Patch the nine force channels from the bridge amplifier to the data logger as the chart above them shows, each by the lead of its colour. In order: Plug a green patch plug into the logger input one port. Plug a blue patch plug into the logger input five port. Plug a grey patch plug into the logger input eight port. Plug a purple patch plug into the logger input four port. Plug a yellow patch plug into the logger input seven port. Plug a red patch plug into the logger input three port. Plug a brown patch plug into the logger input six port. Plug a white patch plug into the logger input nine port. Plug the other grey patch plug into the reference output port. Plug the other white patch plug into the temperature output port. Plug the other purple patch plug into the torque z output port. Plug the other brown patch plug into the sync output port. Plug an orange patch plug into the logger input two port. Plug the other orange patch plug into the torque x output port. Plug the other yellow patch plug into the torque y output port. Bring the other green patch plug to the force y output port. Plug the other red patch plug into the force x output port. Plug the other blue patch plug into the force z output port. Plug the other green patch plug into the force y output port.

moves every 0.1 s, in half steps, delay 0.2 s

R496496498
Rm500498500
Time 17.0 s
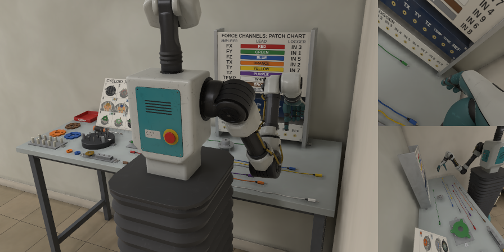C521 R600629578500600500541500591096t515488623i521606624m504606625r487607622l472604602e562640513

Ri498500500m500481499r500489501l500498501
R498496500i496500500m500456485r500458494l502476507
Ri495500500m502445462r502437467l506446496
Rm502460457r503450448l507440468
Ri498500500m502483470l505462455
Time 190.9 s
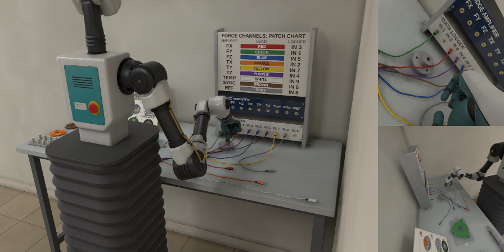C521 R543656602519598493532501595010t518529606i517565608m507544574r490540566l479539560e496640517

hold
hold
hold
hold
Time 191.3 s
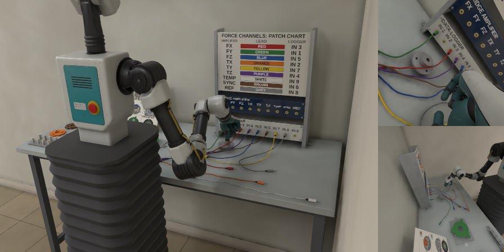C521 R542655602520598492532501595010t518529606i517565608m507544574r490540566l479539560e497639516

hold
hold
R483500491500500502500
R470504477503500506500
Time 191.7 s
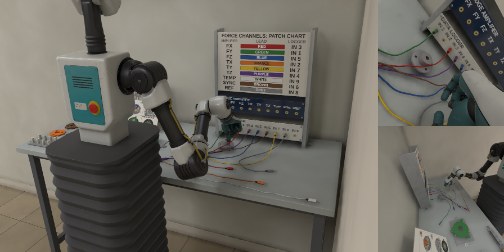C521 R543656602519598492532501595010t518529606i517565608m507544574r490540566l479539560e498639516

R452510458503500512500
R437514447506500518500
R424520437508500523500
R417522431510500527500
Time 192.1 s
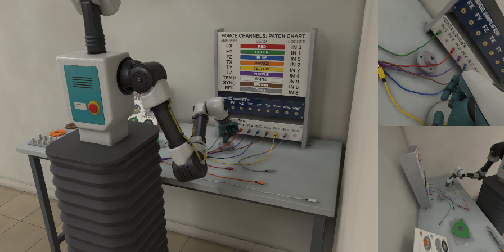C521 R537657596514599494532501595010t518529606i517565608m507544574r490540566l479539560e497637504

R413524430511500531500
R411528432511500531500
R411534432511500531500
R414538436511500529500
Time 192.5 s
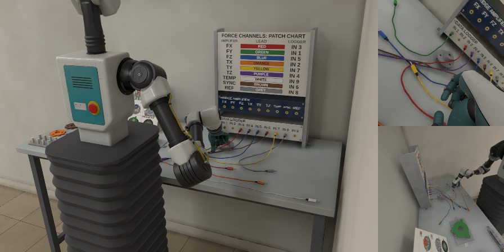C521 R523661585499600500532500595010t518529606i517565608m507544574r490540566l479539560e501626484

R425544443508500525500
R440548455506500518500
R459546472503500510500
R477536488
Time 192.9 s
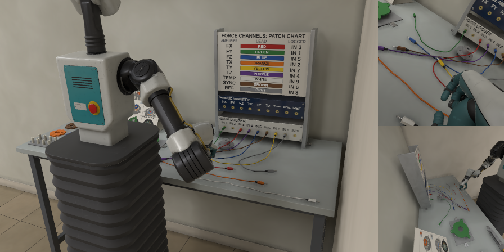C521 R506669571480598507532500595010t518529606i517565608m507544574r490540566l479539560e499610466

R492520499
R498508502
hold
hold
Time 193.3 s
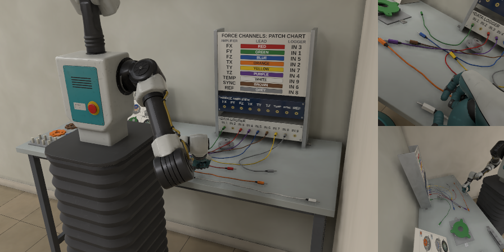C521 R500676567476597509532500595010t518529606i517565608m507544574r490540566l479539560e487614464

hold
R498510504
R501524506498502500500
R501532506
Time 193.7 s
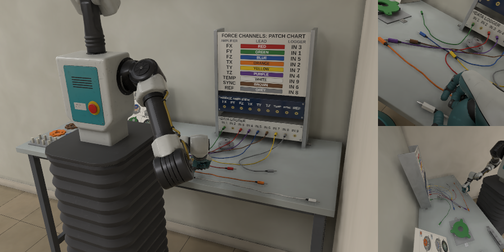C521 R500677567476597509532500595010t518529606i517565608m507544574r490540566l479539560e487614464

R498532504
R498526502
R498516502
R500508502
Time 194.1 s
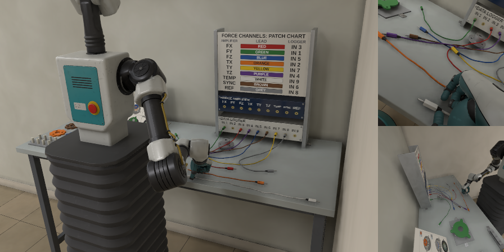C521 R500682568476597508533500595010t518529606i517565608m507544574r490540566l479539560e481619466

hold
hold
Rt500505500i501495500
hold
Ri501495500
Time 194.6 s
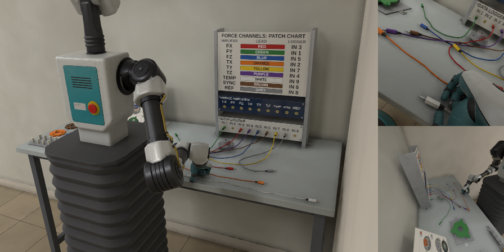C521 R500685568476597508533500595010t518529606i518564608m507544574r490540566l479539560e480620467

Ri500495500
Rt500502500i500495500
Ri500495500
Rt500503500i501495500
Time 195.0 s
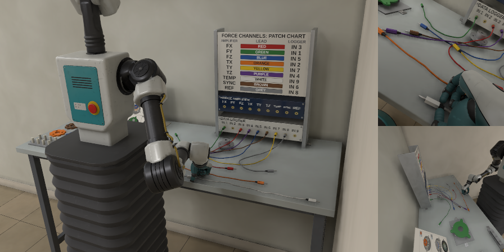C521 R500685567476597508533500595002t518534606i518557608m507544574r490540566l479539560e480620467

Ri500498500
Rt500501499i500499499
Rt500504497i501496497m500500497r500500497l500500498
Rt500506496i501493496
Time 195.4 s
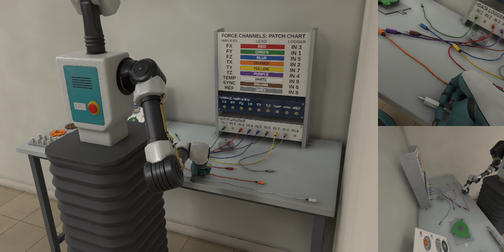C521 R500684568476597508533500595000t518535606i519554608m507544574r490540566l479539560e480620467

Rt500504498i501496498m500500497r500500497l501500497
R498498502t500501499i500498499m500500497r500500497
Rm500500497r500500497l501500497
Rm500500497r500500497
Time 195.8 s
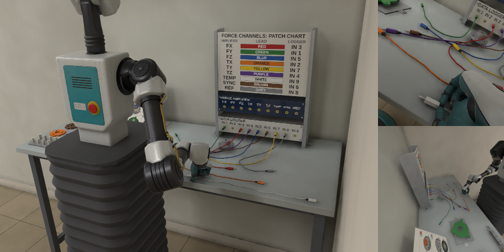C521 R500685567476597508533500595000t518536606i519554607m507544571r490540563l479539557e480620467

Rt500502499m500500497r500501498l500500498
hold
hold
R500498504m500500499r499501499l500501499
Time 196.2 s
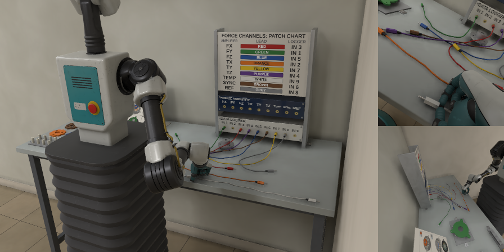C521 R500685567476597508533500595000t518535606i519554607m507544567r491540560l479539554e480620467

hold
hold
Rt500503499i500497499r500501499l500501499
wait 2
R500488504
R503476508
R511464513
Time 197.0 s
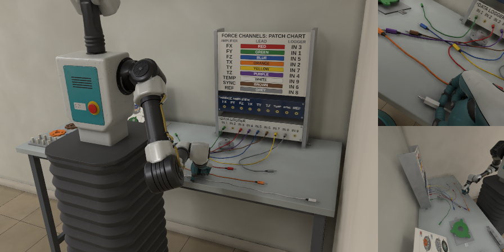C521 R501684568476597508533500595000t518535606i519553607m507544566r490542558l478541552e480620467

R524458522
R547454536
R567454550
R582460561
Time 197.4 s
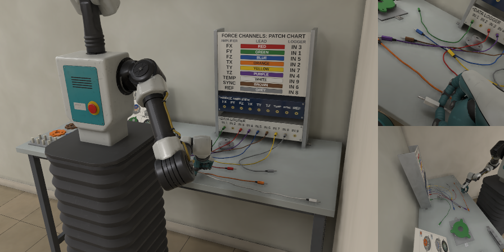C521 R504678570476597508533500595000t518535606i519553607m507544566r490542558l478541552e488617466

R589468568500502500500
R591476570500504500500
R593480570500506500500
R593484568502512500500t501504499
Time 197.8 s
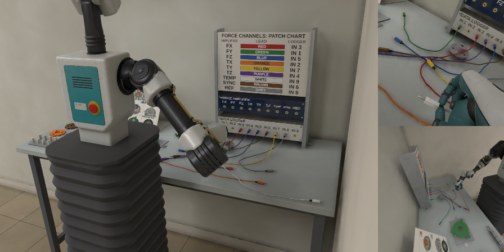C521 R523670583475597508533501594000t518535606i519553607m507544566r490542558l478541552e514611478

R593486568502518500500t501505498i501496498m500501499r500501499
R591490568502526502500t501506498i501495498m500501498l500501499
R586492564502532502500t501506497r500501498
R575494553502538502500t501507496i501494497
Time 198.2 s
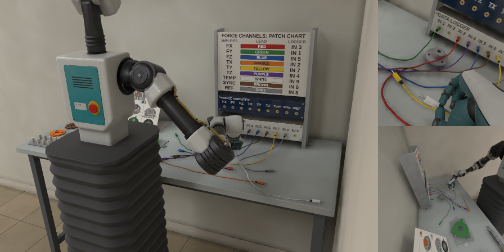C521 R539668595475596511541500591000t518536606i519553607m507545565r490542557l478541552e517617488

R562496545502540502500t501508496i501493496m500500499
R552496537502540502500t500508496i501492496
R543496532504540500500
R539496527504542500500t500509496
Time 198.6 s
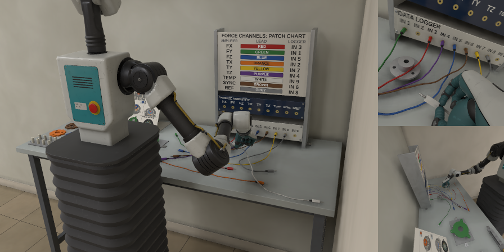C521 R554668605476595518563501578000t518536606i519552607m507545563r490543556l478542551e515627503

R534498525502542502500t500508496l500500499
R532498523502542502500t501509496
R530498523502540502500t501506497i501495497
R528496522502542502500m499500501r500500501l501499501
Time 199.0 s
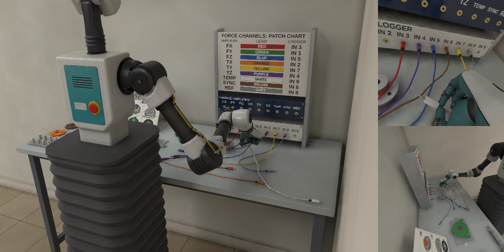C521 R562667611481595526581501558000t517536606i519552608m507545563r490543556l478542551e510632514

R526496520502540502500t501505498m499500502r500499502l501499502
R524498518502540502500m500499503r500499503l501499502
R524498518502540502500t501506497
R524496518504540502500t501507497i501494497m500500501r499500500
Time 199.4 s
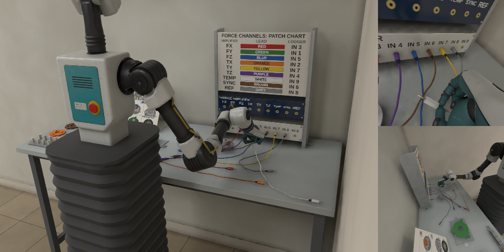C521 R569667616488594533595502530000t517536607i519552608m506544565r490542558l478541552e505636526

R524496516504542502500t501504498i501496498m500501499r499501499l500501499
R522496516502540502500l500501500
R522496516502540504500
R522496518502540504500
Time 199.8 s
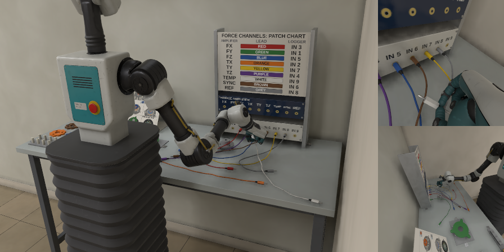C521 R574667619496593538600503503000t518536607i519552608m507545565r490543558l478541552e503637536

R522498518502542502500
R524496518502542502500
R524496518502540502500
R526494520502536502500
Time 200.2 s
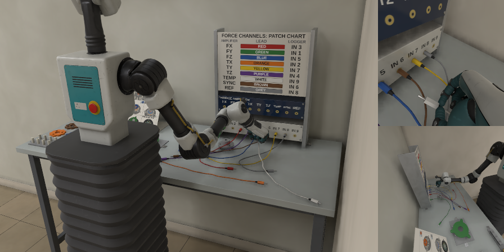C521 R578667622503592539598505479000t518536607i519552608m507545565r489543558l478542553e502636545

R528496522502532502500
R530494521502522502500
R528492520
R517492512
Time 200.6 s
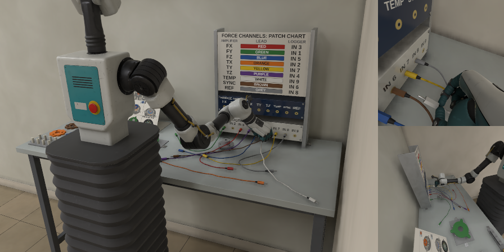C521 R584667627511591539590508457000t518536607i519552608m507545565r489543558l478542553e503631556

hold
hold
hold
hold
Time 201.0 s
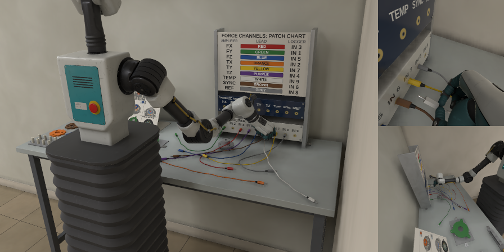C521 R588667629511591539589508455000t518536607i519552608m507545565r489543558l478542553e505627562

hold
hold
R498496496
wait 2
R496494498
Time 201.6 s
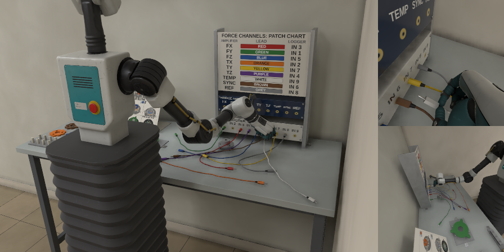C521 R588667629511591539589508455000t518536607i519552608m507545565r489543558l478542553e505627561

hold
hold
B500497500
B500489500
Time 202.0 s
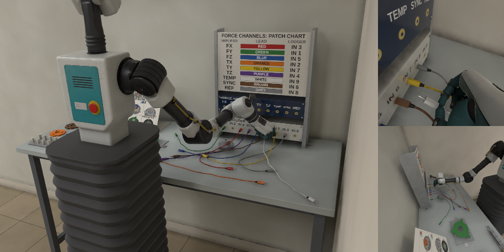C521 R588666629511591539589508455000t518536607i519552608m507545565r489543558l478542553e505627561

B499478501
B499468501
B499461502
B499456502
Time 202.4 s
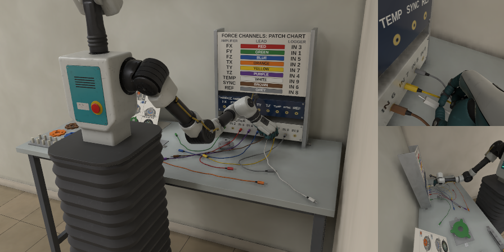C521 R592666627512591539589508455000t518536607i519552608m507545565r489543558l478542553e509627559

B499457501
B499460501
B500468501
B500478501
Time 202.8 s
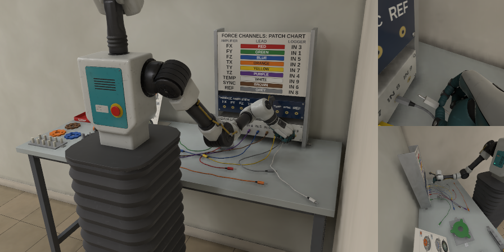C521 R610667618511591539589508456000t518536607i519552608m507545565r489543558l478542553e525627552

B500489500
hold
hold
hold
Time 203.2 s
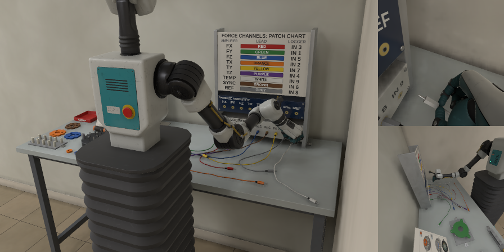C521 R616667616511591539589508456000t518536607i519552608m507545565r489543558l478542553e533628548

hold
hold
hold
hold
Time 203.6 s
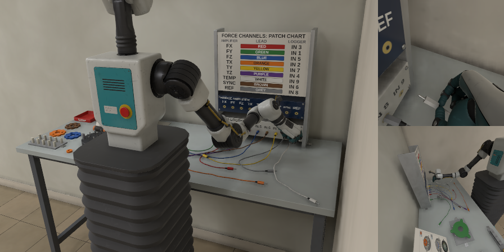C521 R615666616511591539589508456000t518536607i519552608m507545565r489543558l478542553e533627548

hold
hold
hold
R502498504
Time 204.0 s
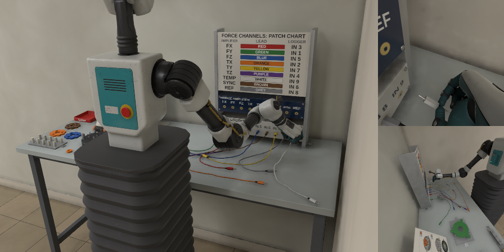C521 R616666616511591539589508456000t518536607i519552608m507545565r489543558l478542553e533627548

R505500508
R507502513
R505508514
R505516516
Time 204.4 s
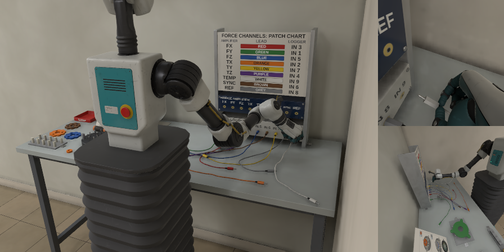C521 R617667617511591539589508456000t518536607i519552608m507545565r489543558l478542553e534627549

R505526516
R505528512
R503522510502502498500
R500512504
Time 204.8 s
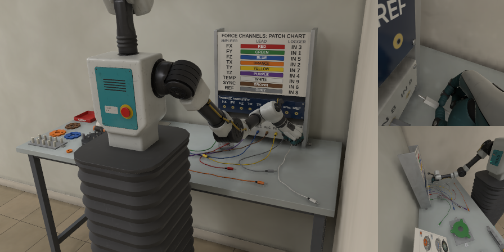C521 R618672621511591539589508456000t518536607i519552608m507545565r489543558l478542553e534624553

hold
hold
hold
hold
R501496508
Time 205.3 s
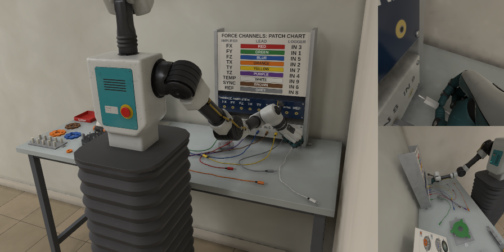C521 R619674621512591540589508455000t518536607i519552608m507545565r489543558l478542553e534622555

R503498516498500500500
R504496518
R501496514
R501494508
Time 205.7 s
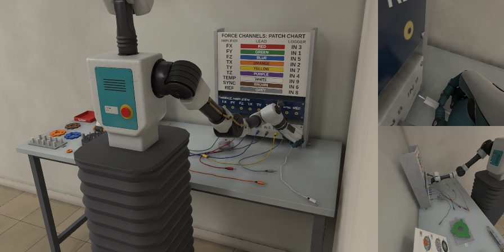C521 R620675624512591539589508455000t518536607i519552608m507545565r489543558l478542553e535619559

R501494506
R498490502502498500500
R498484500506498497500
R498482498508496497500t501505498
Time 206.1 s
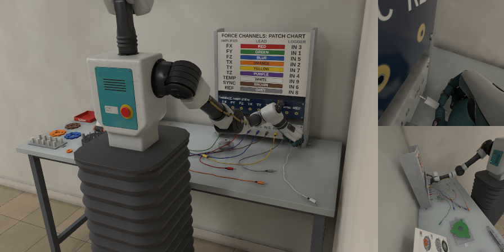C521 R620674625511591539589508455000t517536607i519552608m507545565r489543558l478542553e536617560

R498480498508496495500
R498480500508496497500t501506497i501495496l500500499
R500480502506496497500t501507497i501494496m500500499r500500499
R500482504506496495500t501508496i501493495r500500498
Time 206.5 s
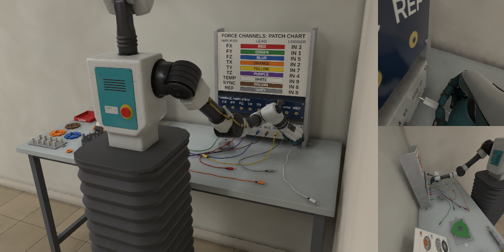C521 R620673625512590543590508458000t517536607i519552609m507545565r489543558l478542553e535620557

R500482504508496495500i501492495m500500499
R500486504t502509495i502491494m500500499
R501490506l500500499
hold
